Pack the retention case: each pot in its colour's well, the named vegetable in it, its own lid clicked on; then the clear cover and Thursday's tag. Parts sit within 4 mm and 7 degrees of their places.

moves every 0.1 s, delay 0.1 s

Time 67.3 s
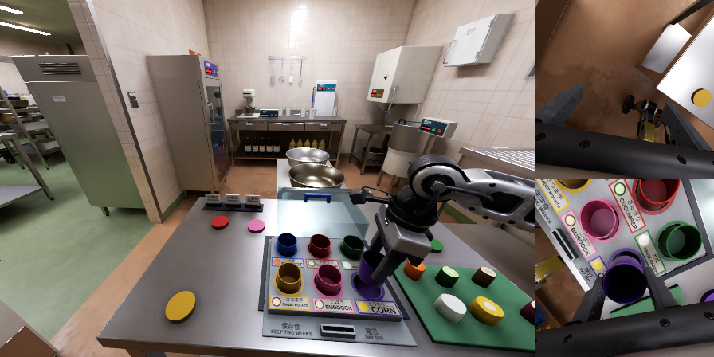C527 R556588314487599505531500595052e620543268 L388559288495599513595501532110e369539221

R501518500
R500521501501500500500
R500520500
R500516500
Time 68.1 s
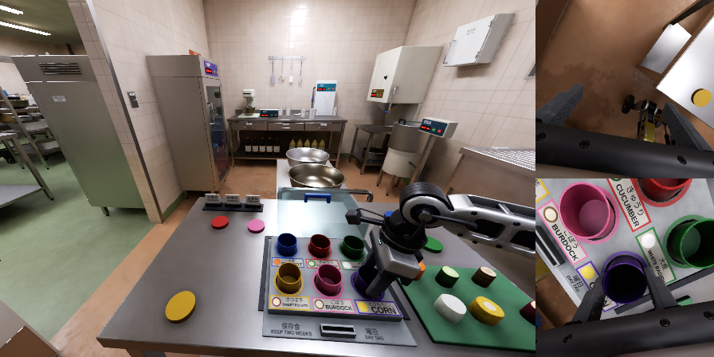C527 R557601314487599505531499595052e621546267 L388559288495599513595501532110e369539221

hold
R500500500
hold
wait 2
R500494500
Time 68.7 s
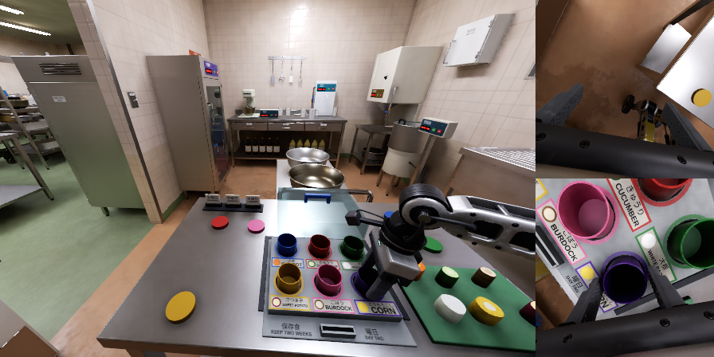C527 R557601314487599505531499595062e621546267 L388559288495599513595501532110e369539221

R501487500
R503476501
R508469502500500499491
R524476506499500497500
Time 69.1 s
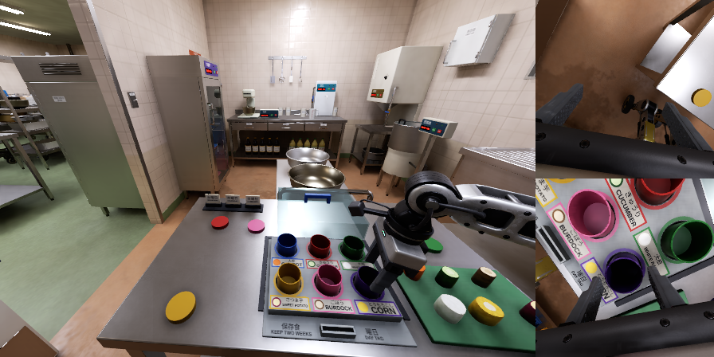C527 R558593315487599505531499595057e621544267 L388559288495599513595501532110e369539221

R540488511498500495500
R548495514498500495500
R549498513498500495500
R545500512498500495500
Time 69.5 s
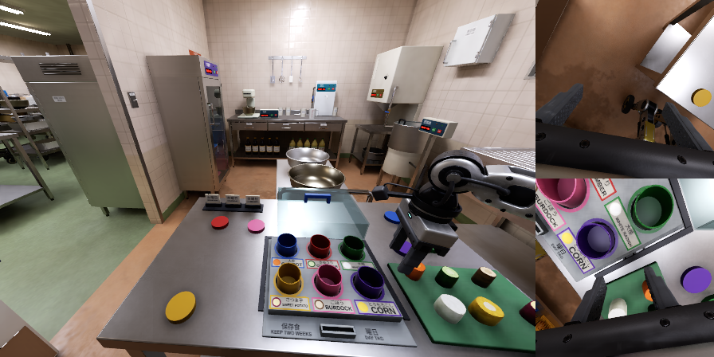C527 R578588320494600502531500595053e624542261 L388559288495599513595501532110e369539221

R539502511498500495500
R527505507499500496500
R516506504
R507504502500500499500
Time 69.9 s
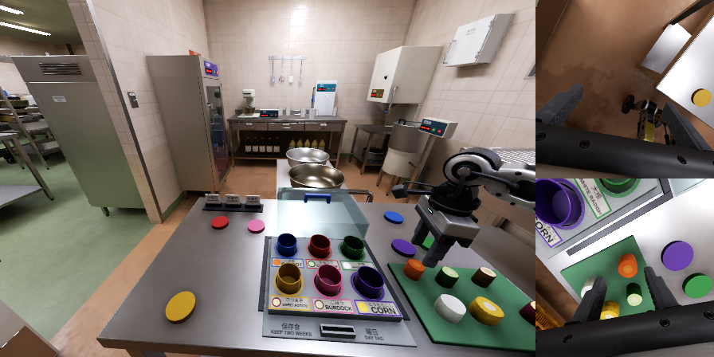C527 R591589323499600500531500595053e624542260 L388559288495599513595501532110e369539221

hold
hold
hold
hold
R500505500
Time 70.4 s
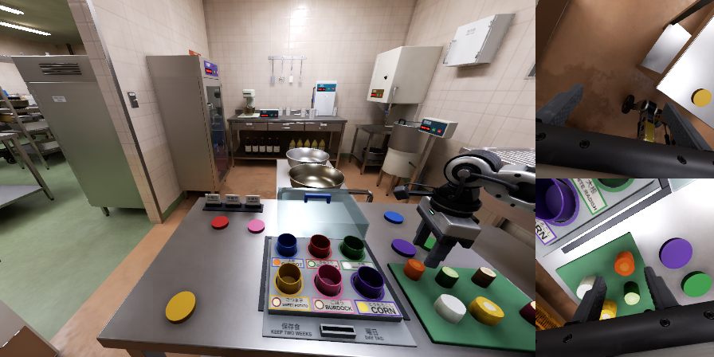C527 R591590323500600500531500595053e624542260 L388559288495599513595501532110e369539221

R500512500
R500519500
R500521500
R500516500
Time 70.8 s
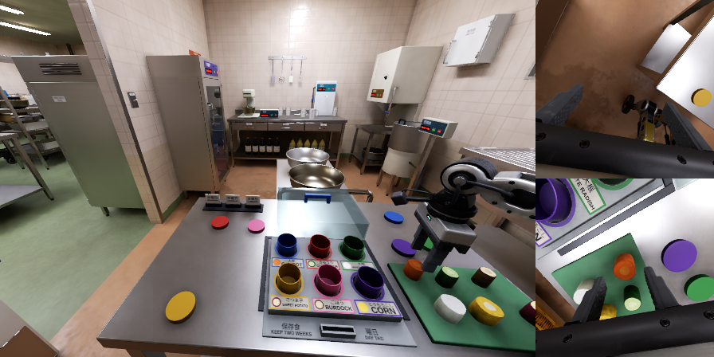C527 R591595324500600500531500595053e624543260 L388559288495599513595501532110e369539221

R500510500
R500506500500501500500
hold
hold
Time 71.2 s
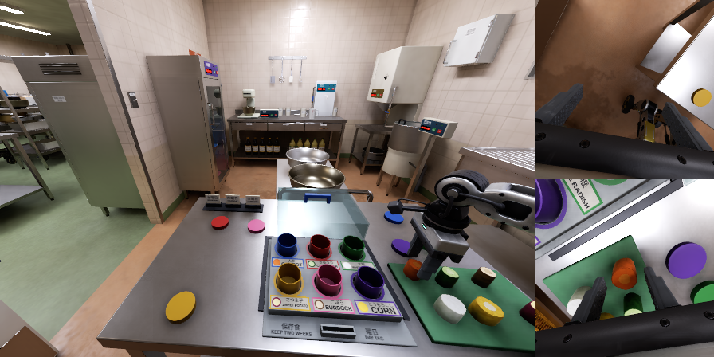C527 R591600324500600500532500595053e624544259 L388559288495599513595501532110e369539221

R500500500500500500477
hold
hold
hold
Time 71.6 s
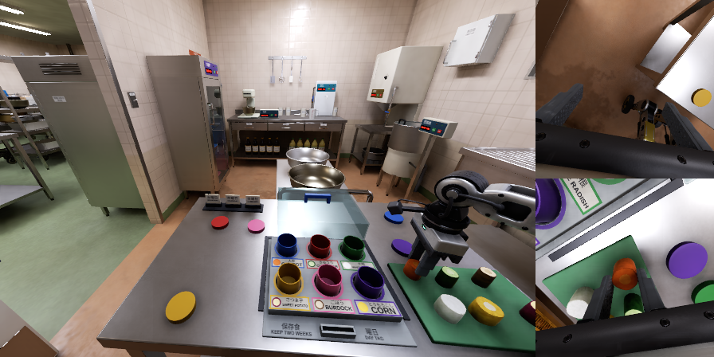C527 R591600323500600500532500595033e624544259 L388559288495599513595501532110e369539221

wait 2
R500493500
R498484500
R490473502
R479466505e494492516
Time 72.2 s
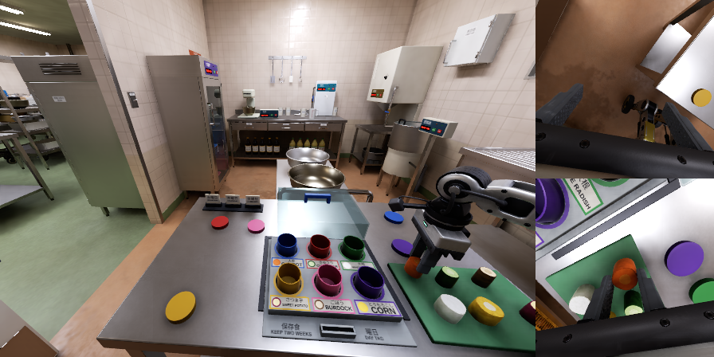C527 R591597324500600500532500595033e624544260 L388559288495599513595501532110e369539221

R465471508e489492526 Le499502501
R454482510
R448491512
R447496513
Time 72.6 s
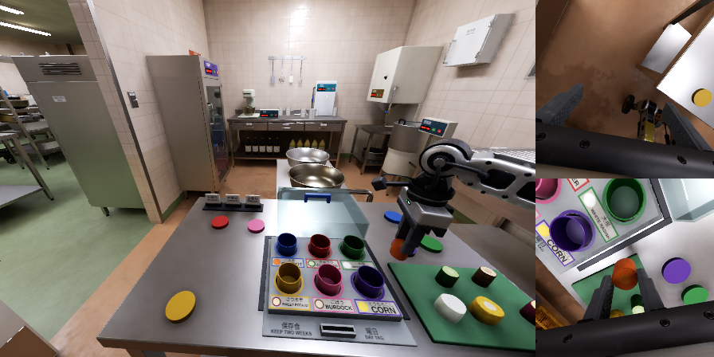C527 R574584327500600500532500595033e617541274 L388559287495599513595501532110e369539221

R447499512
R446499512
R446498513
R447498512e462496532
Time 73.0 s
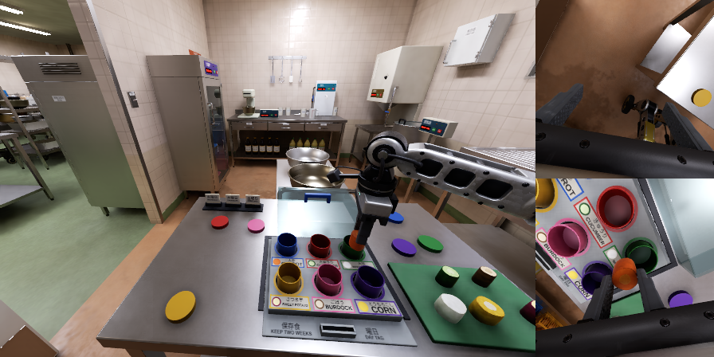C527 R553583332500600500532500595033e607541286 L388559288495599513595501532110e369539221

R447498512e460494527
R447499512
R449500512
R454500511
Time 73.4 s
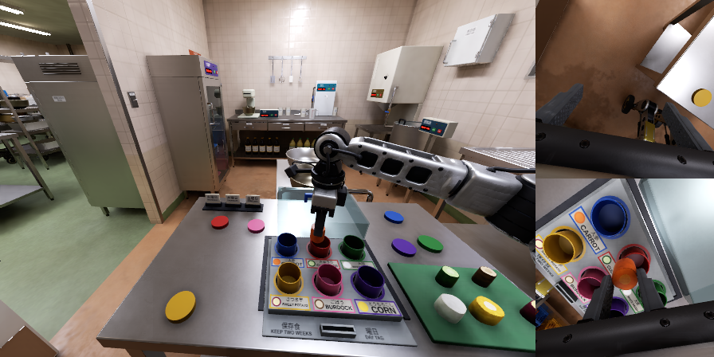C527 R526583339500600500532500595033e584539302 L388559288495599513595501532110e369539221

R467502507
R481503504
R492502502
R498501501
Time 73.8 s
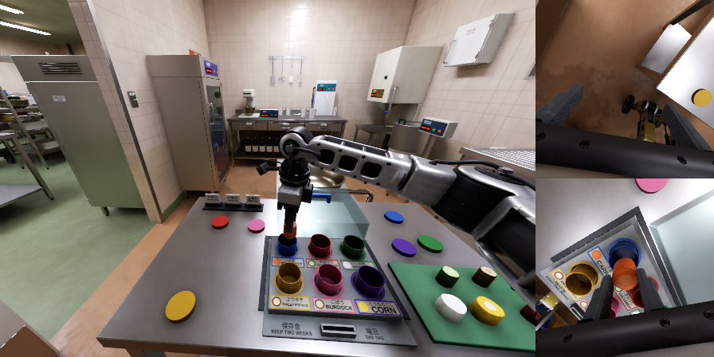C527 R514583341500600500532500595033e575539305 L388559288495599513595501532110e369539221

hold
hold
R501505499
R501510499
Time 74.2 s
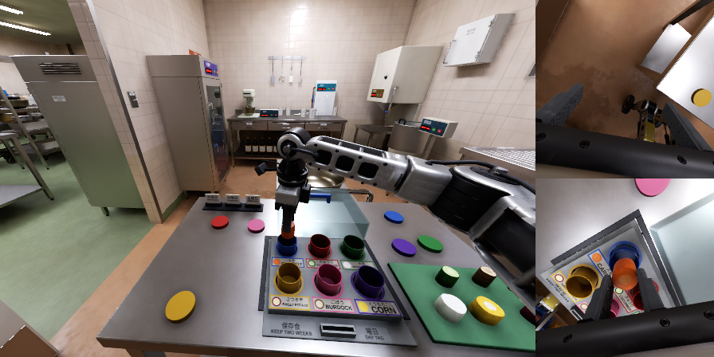C527 R514584342500600500532500595033e575540305 L388559288495599513595501532110e369539221

R500516499500499500500
R500520499
R501519499
R501515500
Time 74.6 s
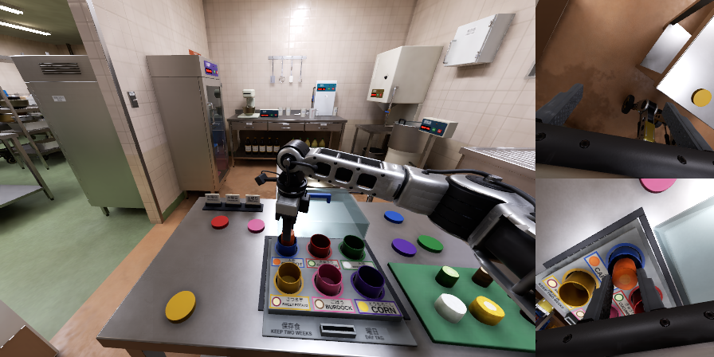C527 R514591341500600500531500595033e576542305 L388559288495599513595501532110e369539221

R500509500
R499506500
R500503500
R500502500500500500510
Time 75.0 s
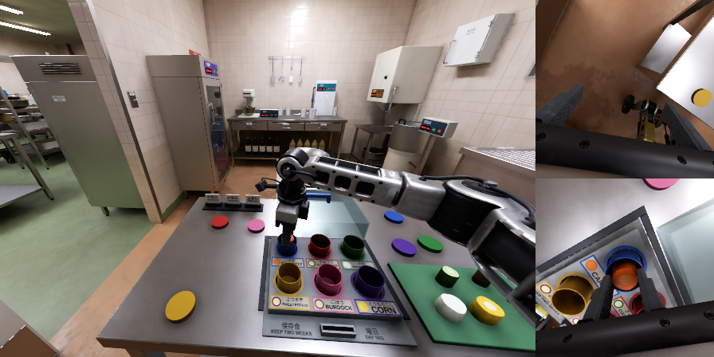C527 R514595341500600500531500595033e576545305 L388559288495599513595501532110e369539221

hold
hold
hold
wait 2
R500498499500500500460
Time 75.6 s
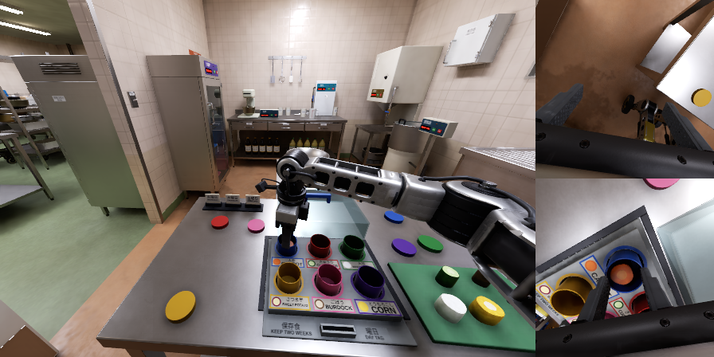C527 R514596341500600500531500595043e576545305 L388559288495599513595501532110e369539221

R500497498500500500460
R500498497500500500465
R500500496
R501505497
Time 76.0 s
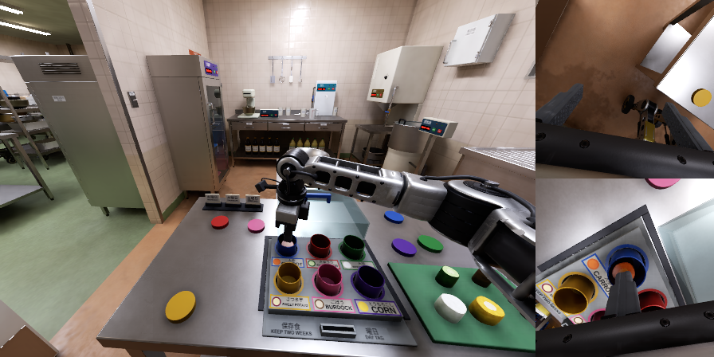C527 R514595340500600500531500595000e576545305 L388559288495599513595501532110e369539221

R501510499
R500510500
R499507500
R499504500
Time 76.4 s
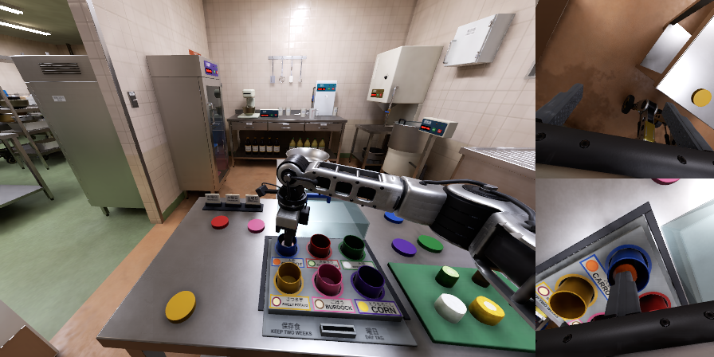C527 R514598340500600500531500595000e577546304 L388559288495599513595501532110e369539221

R500503500
R500502501
R500502502
R500502503
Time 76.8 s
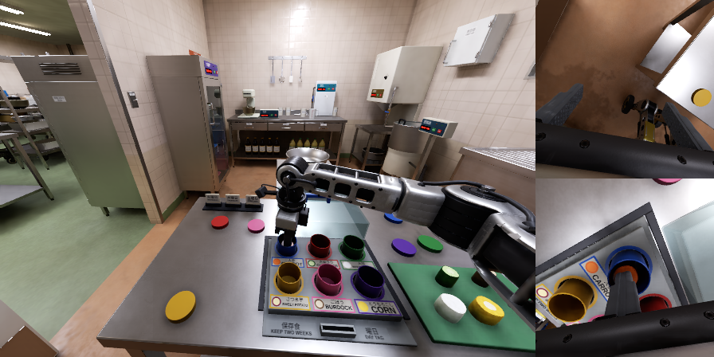C527 R514599340500600500531500595000e576547304 L388559288495599513595501532110e369539221

R500502503
R500502503
R500501502
R500500501
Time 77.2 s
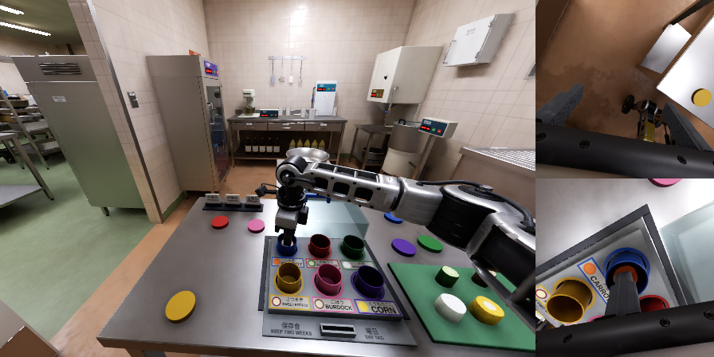C527 R514599341500600500531500595000e576547305 L388559288495599513595501532110e369539221

R500498501
R500495500
R499492500
R500491500
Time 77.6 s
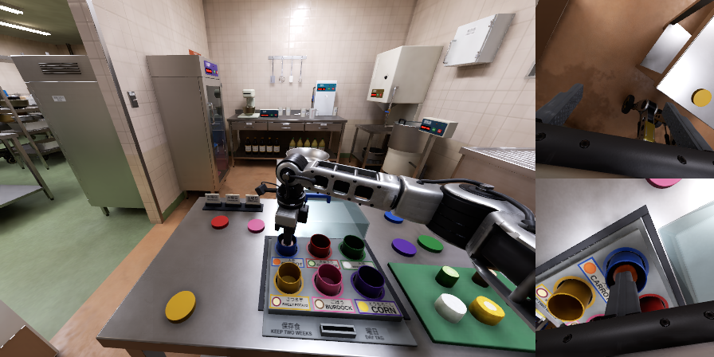C527 R514597341500600500531500595000e576546305 L388559288495599513595501532110e369539221

R500492500
R500495500
R500498500
hold
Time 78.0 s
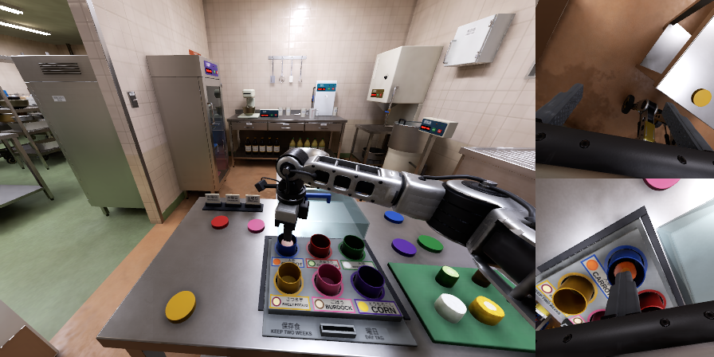C527 R514595341500600500531500595000e576545305 L388559288495599513595501532110e369539221

hold
R501493500
R505487499
R520487495
R537490491500500500540
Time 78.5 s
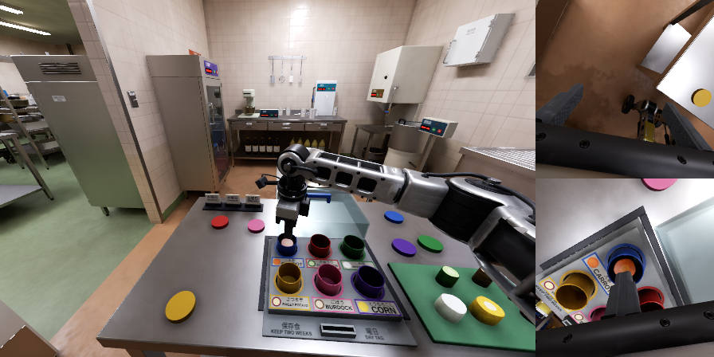C527 R514592341500600500531500595000e577543304 L388559288495599513595501532110e369539221

R547493489500500500540
R551496488500500500534
R552498487
R553498487
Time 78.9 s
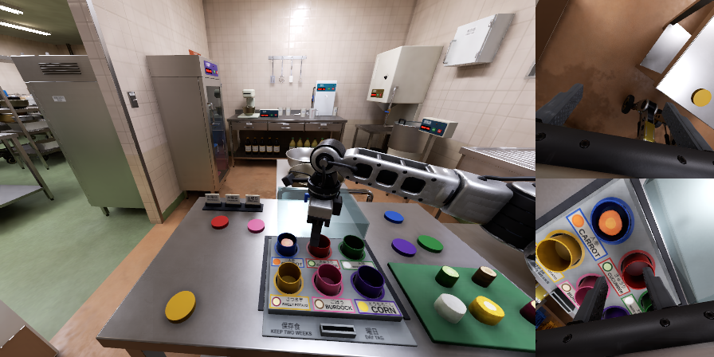C527 R536588335500600501531499595049e598542294 L388559288495599513595501532110e369539221

R553498488
R552499488
R552499487
R552499487
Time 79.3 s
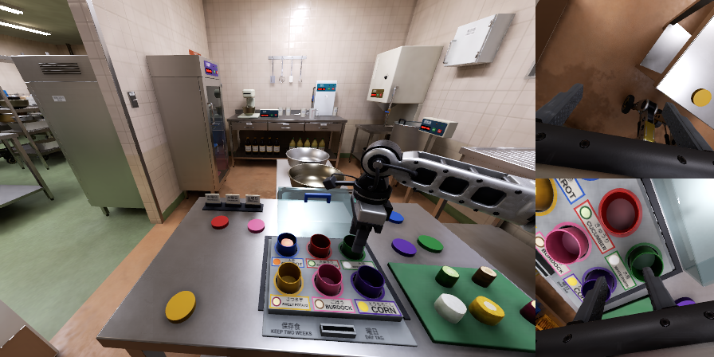C527 R560588330500600501531499595049e614542279 L388559288495599513595501532110e369539221

R552498488
R552498488
R552499487
R552499488
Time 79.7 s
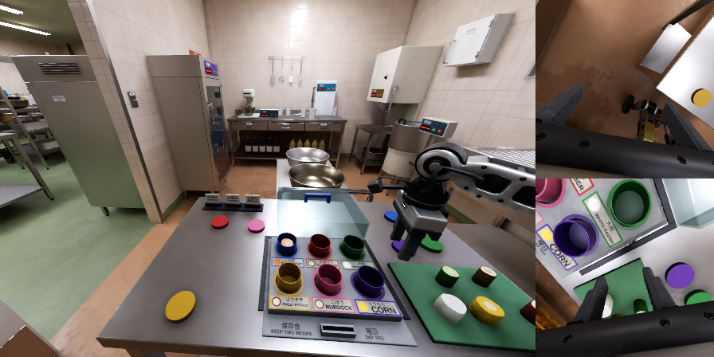C527 R583587324500600500531500595049e623542262 L388559288495599513595501532110e369539221

R549500489
R544502490
R532504492
R519506495
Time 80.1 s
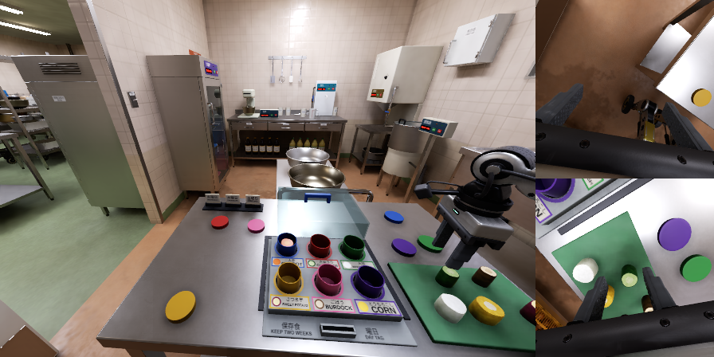C527 R603587319499600500531500595049e627541251 L388559288495599513595501532110e369539221

R508504498
hold
hold
R499506501
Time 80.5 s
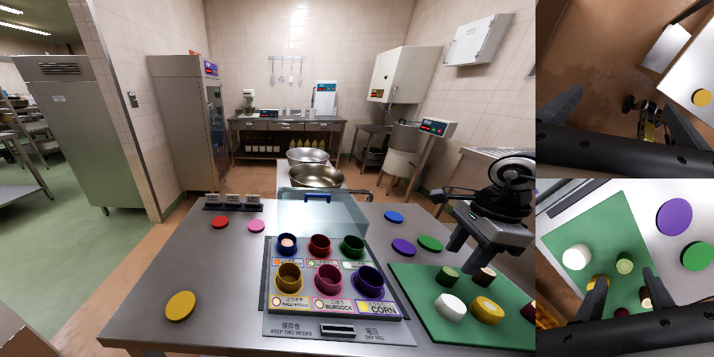C527 R606589318500600500531500595049e627541249 L388559288495599513595501532110e369539221

R499513501
R499519500
R500521500
R500517500
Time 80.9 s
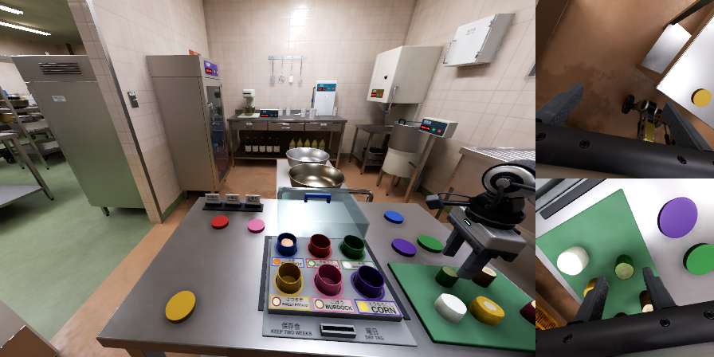C527 R606595318500600500531500595049e627542249 L388559288495599513595501532110e369539221

R500510500
R500505500
hold
R500501500
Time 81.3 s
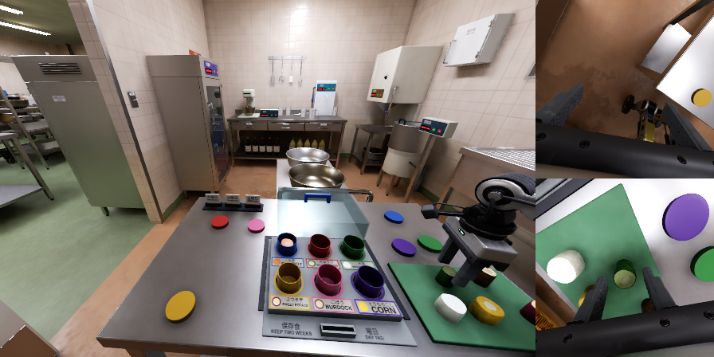C527 R606599318500600500531500595049e627542249 L388559288495599513595501532110e369539221

R500500500500501500477
R500500500
hold
hold
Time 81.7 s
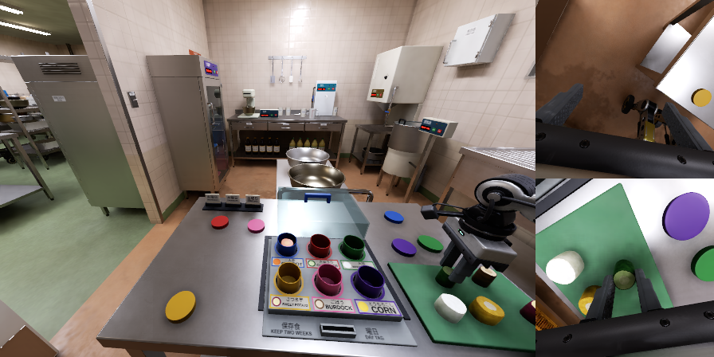C527 R606599318500600500532500595029e627542249 L388559288495599513595501532110e369539221

hold
hold
R500494500
R498486501
R491476503
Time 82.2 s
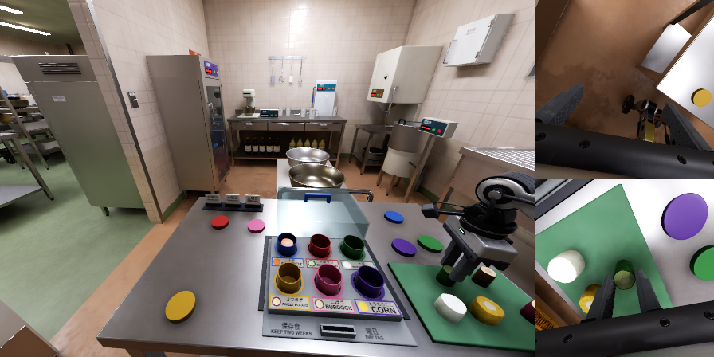C527 R606597318500600500532500595028e627542249 L388559288495599513595501532110e369539221

R481471505
R468475510e494497523
R457484513e491497531
R452492515e488498536
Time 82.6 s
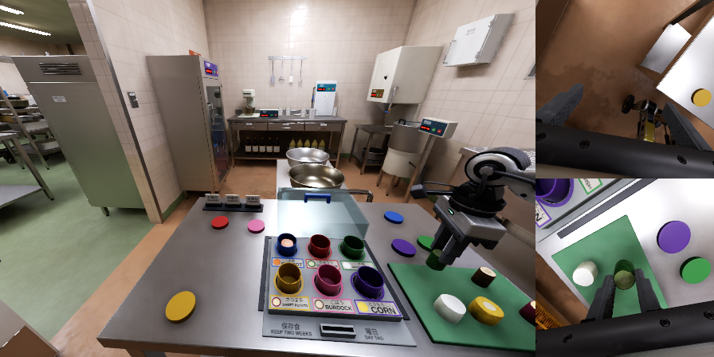C527 R595587322500600500532500595028e626542255 L388559288495599513595501532110e369539221

R452496515
R452497515
R451497515
R451497515
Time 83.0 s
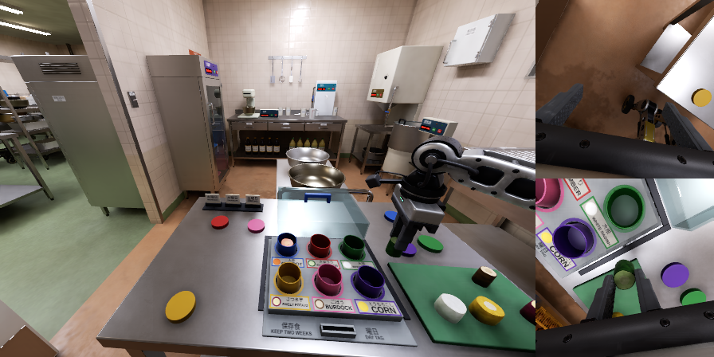C527 R571584329500600500532500595028e617541275 L388559288495599513595501532110e369539221

R451497515
R451497515
R452498515
R455499514e468496528
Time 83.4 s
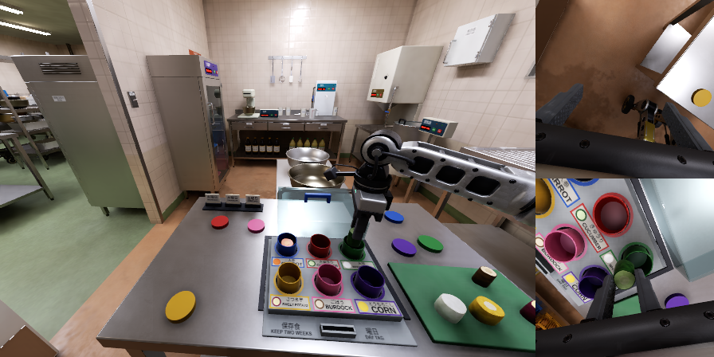C527 R552583335500600500532500595028e607541286 L388559288495599513595501532110e369539221

R460500513
R472501509
R484503505
R493502502
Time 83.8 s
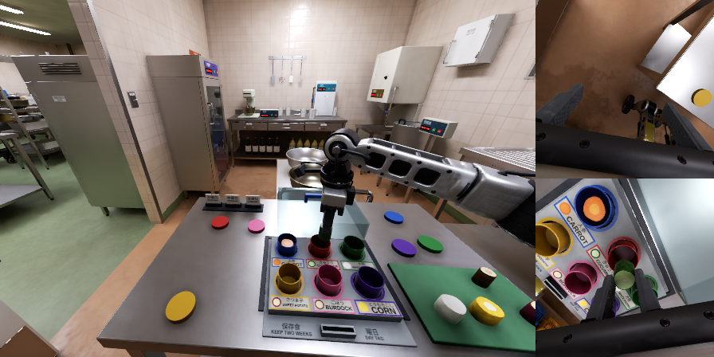C527 R537584340500600500532500595028e593541297 L388559288495599513595501532110e369539221

hold
hold
hold
R500505500500499500500
R500510500
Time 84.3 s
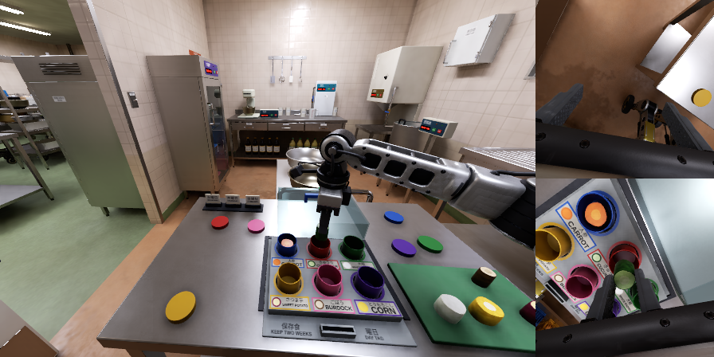C527 R536584340500600500532500595028e593541297 L388559288495599513595501532110e369539221

R501516500
R501520500
R500518500
R500515500
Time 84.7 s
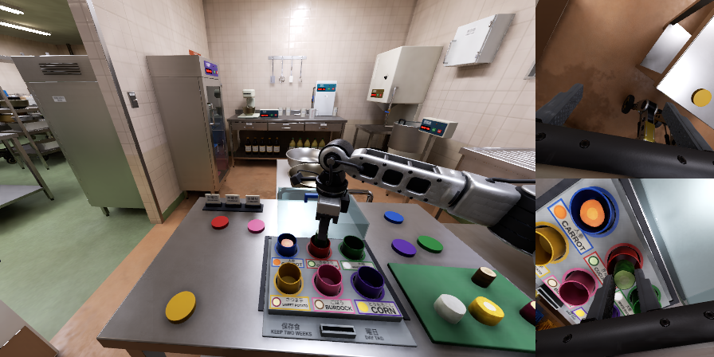C527 R536591340500600500531500595028e593544297 L388559288495599513595501532110e369539221

R500510500
R500506500
R500503500
R500502500500500500511
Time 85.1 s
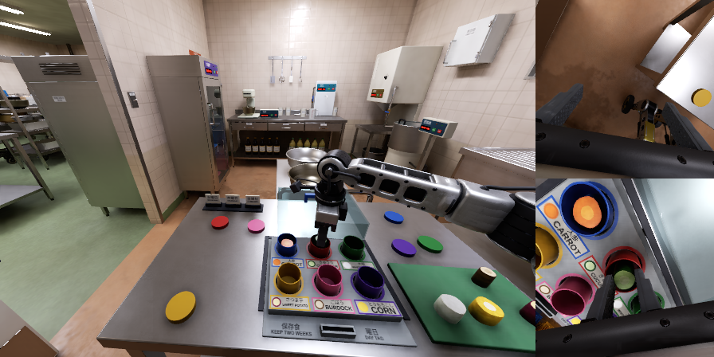C527 R536596340500600500531500595028e593546297 L388559288495599513595501532110e369539221

hold
hold
hold
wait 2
R501493500
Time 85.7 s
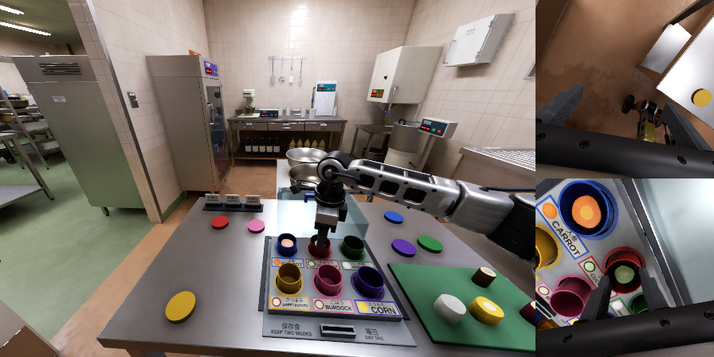C527 R536596340500600500531500595039e593546297 L388559288495599513595501532110e369539221

R503487498
R516486489
R530489480500500500519
R539492475
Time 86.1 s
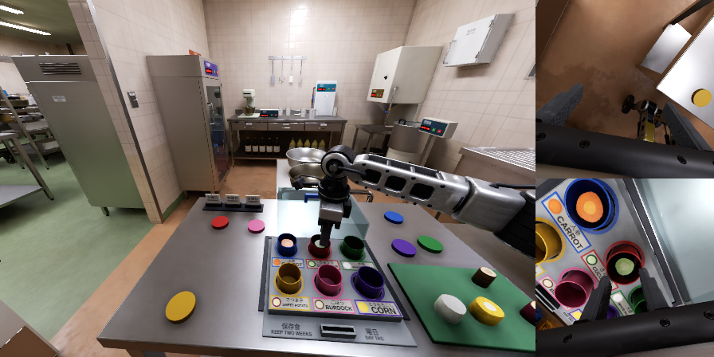C527 R539592338500600500531500595039e597544295 L388559288495599513595501532110e370539221

R542495472
R543497471
R544498471
R544498471
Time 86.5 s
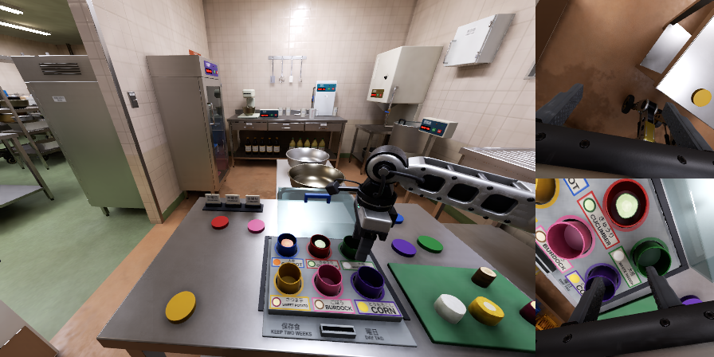C527 R557589326500600501531499595058e612543280 L388559288495599513595501532110e369539221

R543498471
R543498471
R543498471
R541500473
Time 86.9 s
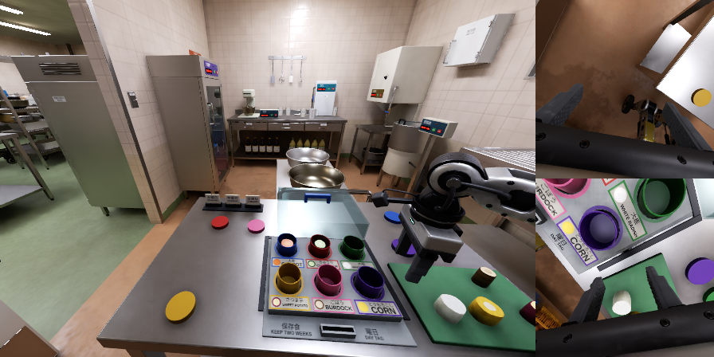C527 R579588312500600501531499595058e626541254 L388559288495599513595501532110e369539221

R536502476
R526504483
R515505491
R506504496
